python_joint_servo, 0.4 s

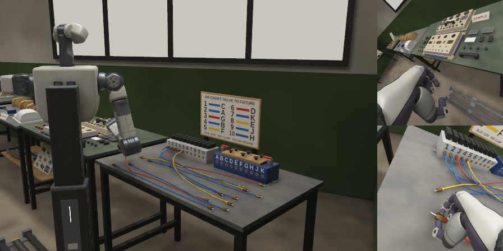R joints -13 13 -16 119 -22 -98 100, 375 -254 56, 16 17 -97, 17 -98 -14, 2, tips 18 33 107, 19 55 108, 7 45 62, -10 42 56, -22 42 51. L joints 89 68 -94 127 54 -69 66, 503 254 316, 0 0 -100, -100 0 0, 15, tips 17 -25 106, 17 -68 107, 6 -44 74, -10 -40 66, -21 -39 60. Torso joints 884. Base. Camera -1789 -329 728, 96 -15 -22, -15 -99 0
right.servo_j([-0.227, 0.229, -0.278, 2.079, -0.377, -1.707, 1.738])
right.gripper.move(0.002)
right.move_thumb(0.018, 0.033, 0.107)
right.move_index(0.019, 0.055, 0.108)
right.move_middle(0.007, 0.045, 0.062)
right.move_ring(-0.010, 0.042, 0.056)
right.move_little(-0.022, 0.042, 0.051)
left.servo_j([1.556, 1.186, -1.633, 2.216, 0.936, -1.208, 1.159])
left.gripper.move(0.015)
left.move_thumb(0.017, -0.025, 0.106)
left.move_index(0.017, -0.068, 0.107)
left.move_middle(0.006, -0.044, 0.074)
left.move_ring(-0.010, -0.040, 0.066)
left.move_little(-0.021, -0.039, 0.060)
torso.move(0.884)
base.move(0.000, 0.000, 0.000)

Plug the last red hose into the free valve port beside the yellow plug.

right.servo_j([-0.270, 0.248, 0.120, 2.048, -0.125, -1.702, 1.824])
right.gripper.move(0.000)
right.move_thumb(0.018, 0.041, 0.100)
right.move_index(0.022, 0.040, 0.100)
right.move_middle(0.007, 0.045, 0.061)
right.move_ring(-0.010, 0.043, 0.055)
right.move_little(-0.022, 0.043, 0.050)
left.servo_j([1.556, 1.184, -1.634, 2.215, 0.935, -1.208, 1.159])
left.gripper.move(0.016)
left.move_thumb(0.016, -0.025, 0.106)
left.move_index(0.017, -0.069, 0.107)
left.move_middle(0.006, -0.044, 0.075)
